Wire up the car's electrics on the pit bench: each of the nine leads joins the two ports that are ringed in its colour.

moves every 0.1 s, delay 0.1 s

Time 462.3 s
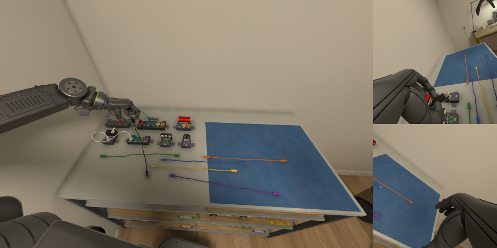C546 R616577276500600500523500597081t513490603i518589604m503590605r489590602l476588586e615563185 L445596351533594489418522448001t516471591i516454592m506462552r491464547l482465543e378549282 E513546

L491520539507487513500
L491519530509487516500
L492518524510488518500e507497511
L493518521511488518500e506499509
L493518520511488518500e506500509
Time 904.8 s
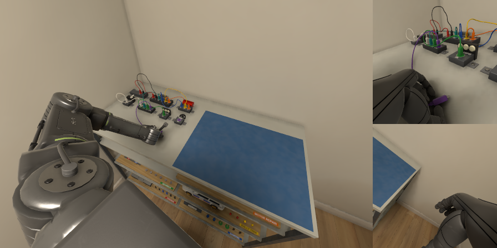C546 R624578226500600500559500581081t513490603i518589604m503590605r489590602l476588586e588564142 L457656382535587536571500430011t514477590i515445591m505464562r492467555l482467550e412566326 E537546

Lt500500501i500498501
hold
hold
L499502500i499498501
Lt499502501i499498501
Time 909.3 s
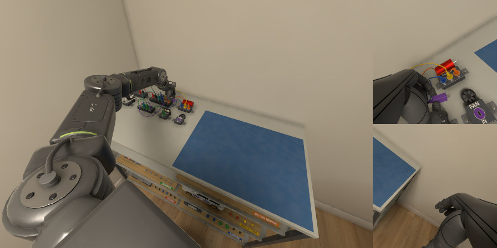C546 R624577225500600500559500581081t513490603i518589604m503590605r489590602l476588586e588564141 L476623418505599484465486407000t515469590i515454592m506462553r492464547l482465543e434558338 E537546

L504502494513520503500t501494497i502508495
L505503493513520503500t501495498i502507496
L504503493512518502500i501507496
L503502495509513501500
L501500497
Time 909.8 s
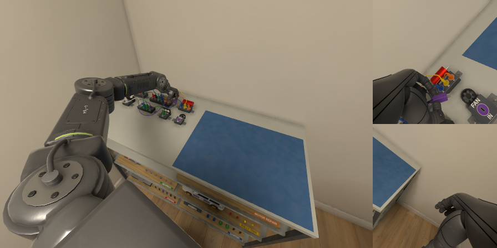C546 R624577225500600500559500581081t513490603i518589604m503590605r489590602l476588586e588564142 L478624416499600502441501420000t515470590i516454592m506462552r492464547l482465543e428559336 E537546

hold
hold
hold
L501501497504506501500
L503502495508513502500e496499499
L504502494512518503500
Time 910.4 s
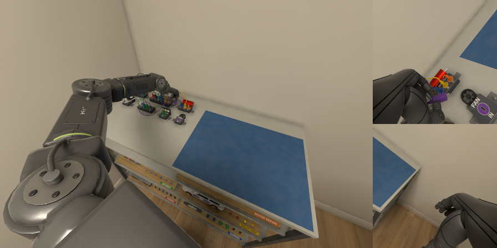C546 R624577225500600500559500581081t513490603i518589604m503590605r489590602l476588586e588564142 L478624416498600506435503424000t515470590i515454592m506462552r492464547l482465543e427560335 E537546

L504502494513519503500
L504503493513520503500
L504503493513520503500
L503503493513520503500
L504503493513520502500
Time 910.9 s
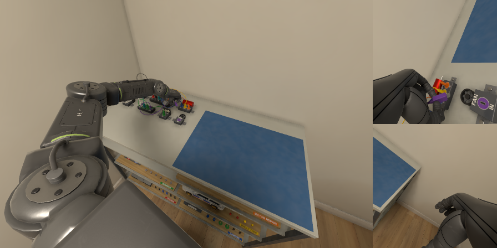C546 R624578225500600500559500581081t513490603i518589604m503590605r489590602l476588586e588564142 L480626414498597526416512448000t515470590i515454592m506462552r492464547l482465543e423561333 E537546

L504503494513519502500
L503503494513519502500
L503503494513520503500
L503504494513520503500t500494497
L504504494513520503500
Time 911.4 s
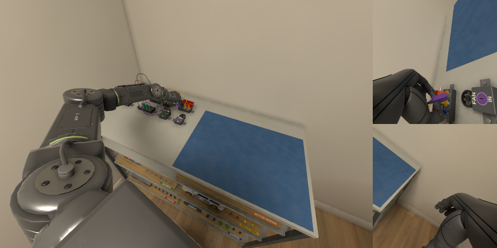C546 R624578226500600500559500581081t513490603i518589604m503590605r489590602l476588586e588564142 L482627412504590543404516476000t515470590i515454592m506462552r492464547l482465543e421566331 E537546

L504504494513520503500t501493497i502508495
L504503494513520503500t500495498i501507496
L503504494513520503500
L503503494513520503500t501494497i501507495
L502504494513520503500
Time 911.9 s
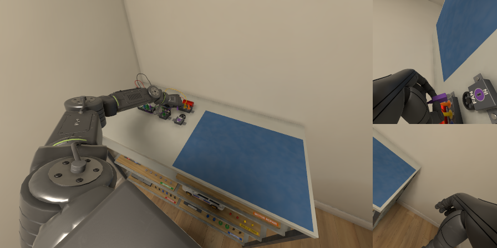C546 R624578226500600500559500581081t513490603i518589604m503590605r489590602l476588586e588564142 L484629411515581556401513508000t514470590i515454592m506462552r492464547l482465543e420571329 E537546

L503504494513520503500i501507496
L503504495513520503500
L503504495513520503500t500495498e506507501
L502505495512519502500
L502513496510516502500
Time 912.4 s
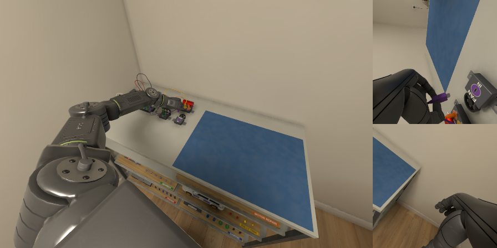C546 R624578226500600500559500581081t513490603i518589604m503590605r489590602l476588586e588564142 L486631409530571564408505538000t515470590i515454592m506462552r492464547l482465543e422575329 E537546

L502522497508511501500
L501528498505507501500
L500526498e514522497
L500518498
L499509498
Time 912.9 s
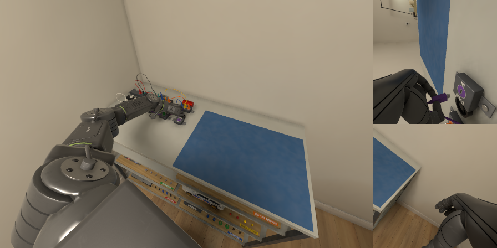C546 R624578225500600500559500581081t513490603i518589604m503590605r489590602l476588586e588564142 L487641408536566565412500548000t515470590i515454592m506462552r492464547l482465543e427583328 E537546

hold
hold
hold
L500504501498499496500i501506496
L499508502496500493500
L498510502496500493500t500496499i501505497e519516499
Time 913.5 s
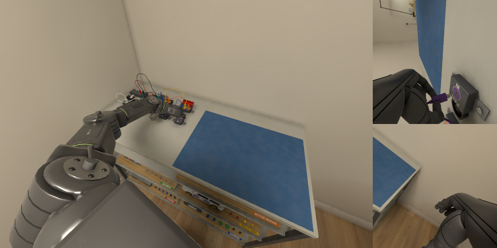C546 R624578226500600500559500581081t513490603i518589604m503590605r489590602l476588586e588564142 L487642409538567564412504548000t515470590i515454592m506462552r492464547l482465543e429585328 E537546

L499507500m500500501
L499505498
L499503498r500500501l500500501
L500501498
L502501498m500501501
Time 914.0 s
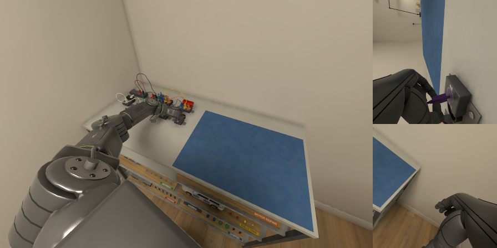C546 R624578226500600500559500581081t513490603i518589604m503590605r489590602l476588586e588564142 L487644409541566563413508548000t514470590i515454592m506462553r492464548l481465543e432588328 E537546

L503501498t501496498
L503500499t502495498i502506496
Lt502497499i501504498
L500500501
L498501501
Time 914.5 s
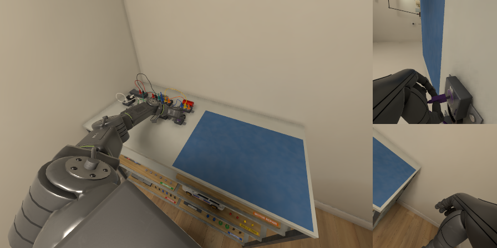C546 R624578226500600500559500581081t513490603i518589604m503590605r489590602l476588586e588564142 L488645408541566563413508548000t514470590i516454592m506463554r492464548l481465544e433589328 E537546

L497501500r500501500l501501500
L495501497
L495501494t501496498i500505497
L495501493t502495498i501506497
L496501493t502494498r499499499l500499500
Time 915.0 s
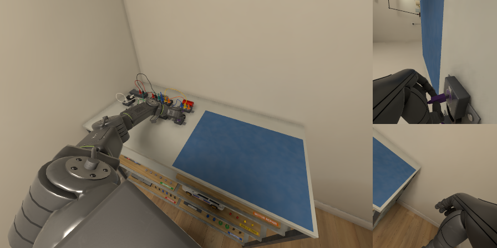C546 R624578226500600500559500581081t513490603i518589604m503590605r489590602l476588586e588564142 L487645408541566563413508548000t514470590i516454592m506463554r492465548l482466544e431589327 E537546

L496501494i502507496m500499499
L496501495t501492497i501508495l500499499
L497501496t501491496i501509494
hold
hold
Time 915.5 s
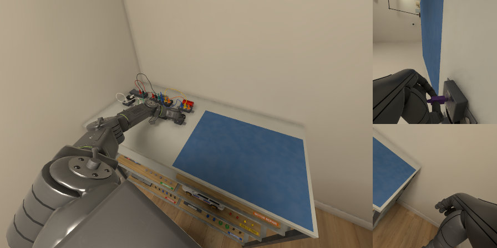C546 R624578226500600500559500581081t513490603i518589604m503590605r489590602l476588586e588563142 L486645406541566563413508548000t513470590i515454592m506462553r491464547l482465543e428589326 E537546

hold
hold
Lt504486492i503515490l500501501
Lt505479486i505521483m500500501
Lt505477484i505522481
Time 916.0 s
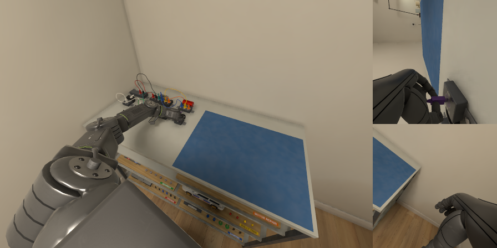C546 R624578226500600500559500581081t513490603i518589604m503590605r489590602l476588586e588564142 L486645406541566563413508548000t513470590i516454592m506462553r491464547l481465543e428589326 E537546

Lm500501500
Lt506476483i506523480m500500499l500499499
L498501499499500499500
L498502499
L499503500
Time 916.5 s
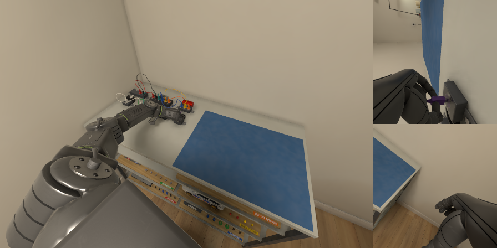C546 R624578226500600500559500581081t513490603i518589604m503590605r489590602l476588586e588564142 L485645406541566562413509548000t513469591i515454593m506462553r491464547l481465543e429589326 E537546

hold
L500502501
L500502502
L500503503
L500503503
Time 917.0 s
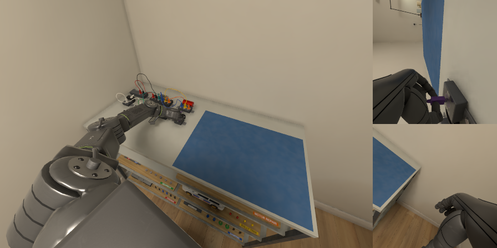C546 R624578226500600500559500581081t513490603i518589604m503590605r489590602l476588586e588563142 L486645407541566562413510548000t513469591i515454593m506462552r491464547l481465543e430589327 E537546

L500503502
hold
hold
hold
L498504501498500499500
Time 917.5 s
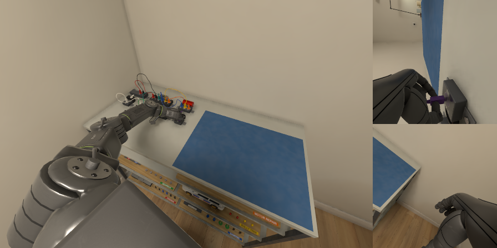C546 R624578226500600500559500581081t513490603i518589604m503590605r489590602l476588586e588563142 L486646407541567562413510548000t513469590i515454593m506462552r491464547l481465543e431589327 E537546

L498506501497500498500
L498506501497500498500
hold
hold
hold
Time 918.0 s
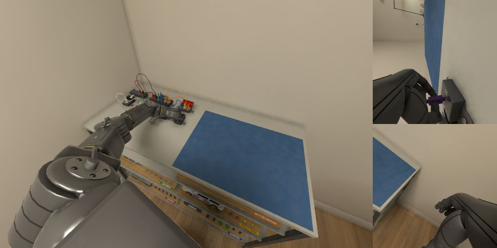C546 R624578226500600500559500581081t513490603i518589604m503590605r489590602l476588586e588563142 L486646408543567560413513547000t512469590i515453593m506462552r491464547l481465543e434590328 E537546

L498503499500498500500
L498503499500496500500
L498502498500494500500
L497503498500494500500
hold
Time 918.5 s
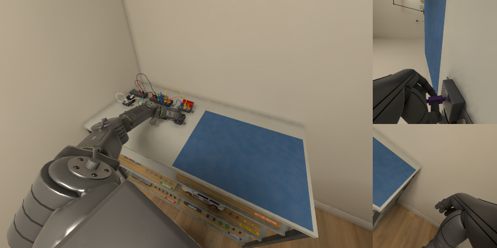C546 R624578226500600500559500581081t513490603i518589604m503590605r489590602l476588586e588564142 L486646407539567563410513542000t512468590i515453593m506462552r491464547l481465543e430590326 E537546

L497504498
hold
hold
L498504499499501501500
L498503500
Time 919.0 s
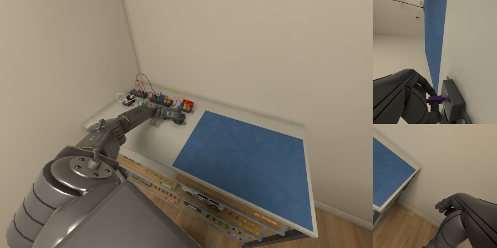C546 R624578226500600500559500581081t513490603i518589604m503590605r489590602l476588586e588564142 L486646407539567563410513541000t511468590i515453593m506462552r491464547l481465543e430590326 E537546

L499503500
L499503501500501500500
L499504500
hold
hold
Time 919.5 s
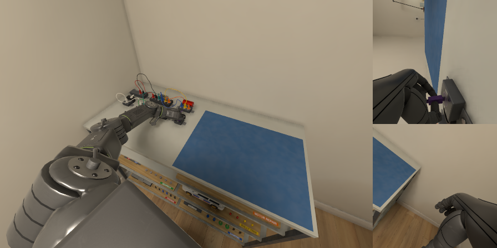C546 R624578226500600500559500581081t513490603i518589604m503590605r489590602l476588586e588564142 L486647408539568562410513542000t511468590i515453593m506462552r491464547l481465543e431590327 E537546

L498504500
hold
hold
hold
L498503499501500500500
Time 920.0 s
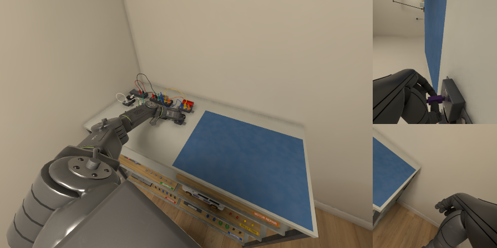C546 R624578226500600500559500581081t513490603i518589604m503590605r489590602l476588586e588563142 L486647408539568562410513542000t511468590i515453593m506462552r491464547l481465543e432590327 E537546

L498502499502500499500
L499501498503500499500
L499501498504500498500
L499501498504500498500e499508494
L500501499504500498500
